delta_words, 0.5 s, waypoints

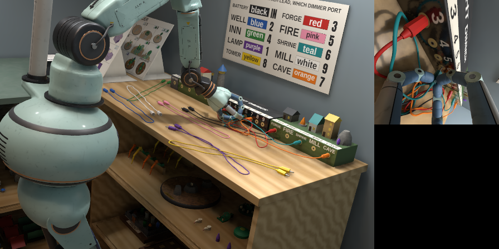R 258 507 1535, 81 57 12, 56 -70 -44, 8, tips 0 -14 132, 7 4 130, -11 8 132. Base. Camera 539, 4 34 94, 99 -11 0

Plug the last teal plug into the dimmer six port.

R left 1 up 2 away 4 tipaway 4 ccw 12 tipright 7 close 8t500503498i500500500m502497498 B499500500
